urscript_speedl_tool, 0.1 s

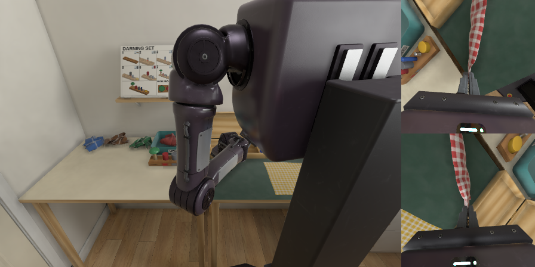R 232 573 859, -27 94 18, -66 -32 68, 2. L 80 577 704, -14 94 33, 70 32 -63, 2. Base. Camera 1482, -1 48 88, 100 2 0

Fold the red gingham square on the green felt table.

speedl(in_tool([-0.010, -0.124, 0.028, -0.37, -0.02, 0.05]), a=5) # right
rq_move(255) # right
speedl(in_tool([-0.002, 0.116, 0.019, 0.37, -0.02, 0.03]), a=5) # left
rq_move(252) # left
set_base([0.000, 0.000, 0.00])
